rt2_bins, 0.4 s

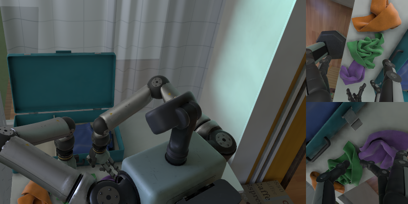R 495 24 131, 14 -6 -99, -82 -57 -8, 23, tips 0 -27 144, 23 97 134, 0 14 144, -23 101 131. L 456 196 185, 0 -1 -100, 99 -13 0, 126, tips 0 76 145, 23 -103 129, 0 -73 147, -23 -102 129. Base. Camera -421 541 1320, 61 -53 -59, -57 -81 13

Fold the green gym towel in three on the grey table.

0 140 129 114 121 123 156 189 128 126 129 128 130 127 128 136 130 128 130 127 128 128 128 128 128 128 0 128 128 128 128 128 128 128 128 128 128 128 128 128 128 128
